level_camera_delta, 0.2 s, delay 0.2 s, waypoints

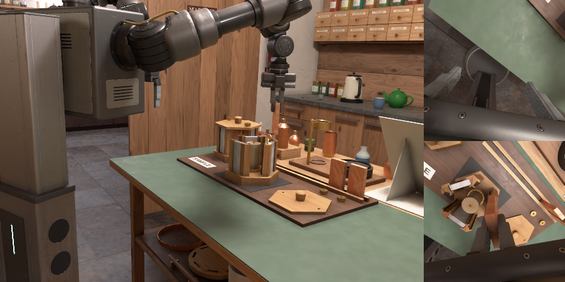R 229 181 1294, 1 100 0, 100 -1 -1, 14. L -233 176 1302, 0 100 0, 85 0 -52, 110. Base. Camera 1252, 1 23 97, 100 -3 0

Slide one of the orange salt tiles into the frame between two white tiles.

R433482518500528501486 L499500500500500500500
